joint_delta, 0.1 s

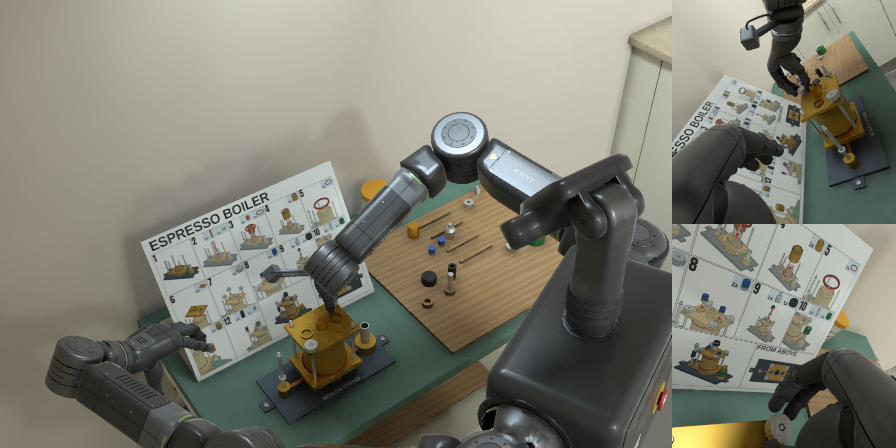R joints 100 17 -112 94 68 -97 134, 509 -110 154, 2 -3 -100, 57 -82 4, 23, tips 13 28 124, 24 65 126, 6 67 126, -10 43 55, -22 42 51. L joints 78 22 -44 31 103 -99 -88, 597 196 208, -4 -28 -96, 10 95 -28, 96, tips 15 12 123, 21 -106 124, 4 -106 125, -13 -107 122, -28 -104 102. Torso joints 291. Base. Camera -147 727 1281, 45 -60 -66, -83 -56 -6

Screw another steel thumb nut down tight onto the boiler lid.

R535582464617389652316503t500499500i500503500m500501500r500499502l500499502 L501501501503500500503500 T498 B500500500
